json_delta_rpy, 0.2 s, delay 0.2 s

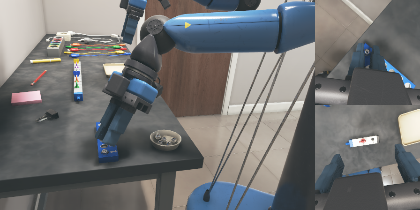R 486 -214 915, 27 2 -96, 7 -100 0, 94. L 518 192 789, 44 37 -82, 64 -77 -1, 15. Camera 478 622 1049, -11 -91 -40, -99 10 6

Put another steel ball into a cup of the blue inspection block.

{"left": {"position": {"x": -39.7, "y": -16.4, "z": 0.5}, "rotation": {"roll": 1.2, "pitch": -0.2, "yaw": -1.3}}}
